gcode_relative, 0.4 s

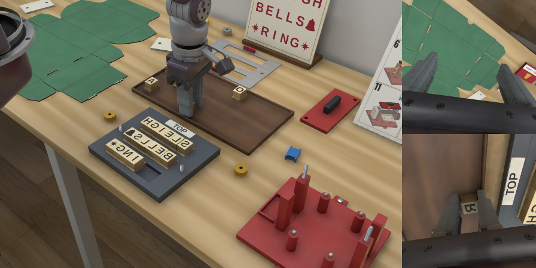R 418 -315 828, 0 1 -100, -97 23 1, 28. L 459 198 1052, 0 0 -100, 0 100 0, 94. Base. Camera -277 -563 1396, 71 23 -66, 30 -95 -1

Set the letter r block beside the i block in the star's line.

T1 G91 G1 X-0.5 Y0.0 Z4.2 A0.0 B0.0 C0.0 S0.0
